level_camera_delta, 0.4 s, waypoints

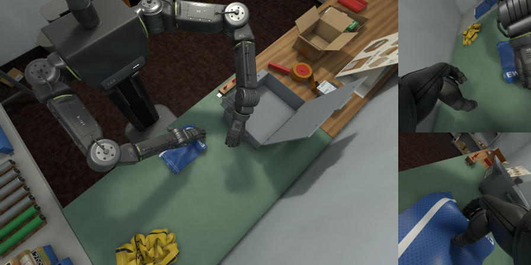R -25 936 323, 3 100 -6, 74 2 67, 61, tips 13 2 104, 18 75 105, 4 76 105, -11 75 102, -23 76 91. L 128 768 268, 0 100 0, 31 1 95, 50, tips 13 -8 105, 17 -70 105, 4 -71 105, -11 -71 102, -24 -73 91. Base. Camera 951, 0 94 35, 100 1 0

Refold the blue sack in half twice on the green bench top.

R509500509501500498499t500500500i500500500m500500500r500500500l500501500 L500500500500500500499i500500500m500500500r500501500 B500500500
